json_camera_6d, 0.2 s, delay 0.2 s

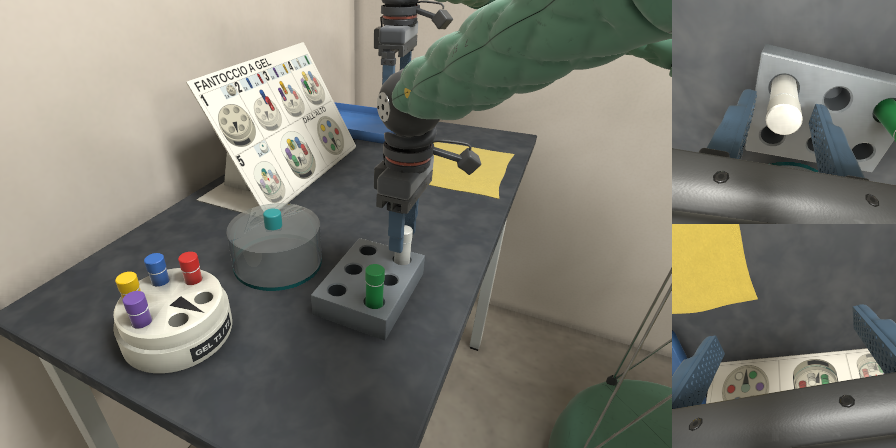R 121 -267 882, 3 85 53, -37 50 -78, 110. L 105 17 695, 3 85 53, -47 48 -74, 46. Base. Camera 474, -3 -85 -53
{"right": {"position": [0.121, -0.267, 0.882], "rotation": [0.930, 0.173, -0.325, -0.367, 0.505, -0.781], "gripper": 0.110}, "left": {"position": [0.105, 0.017, 0.695], "rotation": [0.884, 0.229, -0.407, -0.466, 0.483, -0.741], "gripper": 0.046}, "base": [0.000, 0.000, 0.000]}

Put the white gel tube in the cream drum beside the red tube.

{"right": {"position": [0.121, -0.267, 0.882], "rotation": [0.930, 0.174, -0.324, -0.367, 0.504, -0.782], "gripper": 0.110}, "left": {"position": [0.105, 0.019, 0.695], "rotation": [0.885, 0.229, -0.406, -0.466, 0.483, -0.742], "gripper": 0.021}, "base": [0.000, 0.000, 0.000]}
